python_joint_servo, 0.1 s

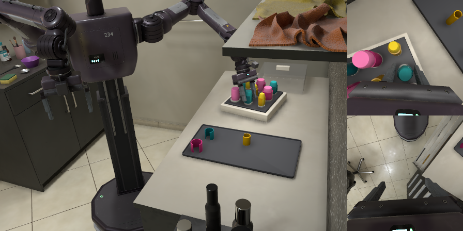R joints 135 17 -129 82 -75 45 146, 539 -134 328, 0 0 -100, 0 100 0, 110. L joints 71 129 -102 108 -39 6 -96, 238 623 82, 38 9 -92, 22 -98 0, 48. Torso joints 767. Base. Camera 1476 5 780, -85 17 -49, 24 97 -9
right.servo_j([2.364, 0.295, -2.243, 1.432, -1.314, 0.793, 2.549])
right.gripper.move(0.110)
left.servo_j([1.243, 2.243, -1.772, 1.878, -0.672, 0.113, -1.684])
left.gripper.move(0.048)
torso.move(0.767)
base.move(0.000, 0.000, 0.000)

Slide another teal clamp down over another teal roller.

right.servo_j([2.365, 0.296, -2.244, 1.433, -1.314, 0.793, 2.548])
left.servo_j([1.243, 2.244, -1.771, 1.880, -0.672, 0.110, -1.684])
left.gripper.move(0.051)
